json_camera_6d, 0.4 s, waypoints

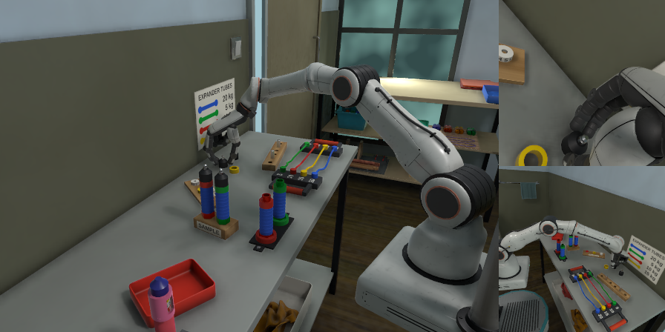R -98 -25 1382, 1 91 41, -99 -3 10, 32, tips 22 40 177, 34 93 178, 9 94 178, -14 57 93, -31 55 84. Base. Camera 567, -1 -91 -41
{"arm": {"position": [-0.098, -0.025, 1.382], "rotation": [-0.101, 0.405, -0.909, -0.995, -0.032, 0.096], "gripper": 0.032, "thumb": [0.022, 0.040, 0.177], "index": [0.034, 0.093, 0.178], "middle": [0.009, 0.094, 0.178], "ring": [-0.014, 0.057, 0.093], "little": [-0.031, 0.055, 0.084]}, "base": [0.000, 0.000, 0.000]}

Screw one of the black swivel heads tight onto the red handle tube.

{"arm": {"position": [-0.097, -0.021, 1.384], "rotation": [-0.104, 0.406, -0.908, -0.994, -0.035, 0.099], "gripper": 0.014, "thumb": [0.022, 0.046, 0.176], "index": [0.033, 0.090, 0.178], "middle": [0.009, 0.092, 0.178], "ring": [-0.014, 0.057, 0.092], "little": [-0.031, 0.056, 0.084]}, "base": [0.000, 0.000, 0.000]}
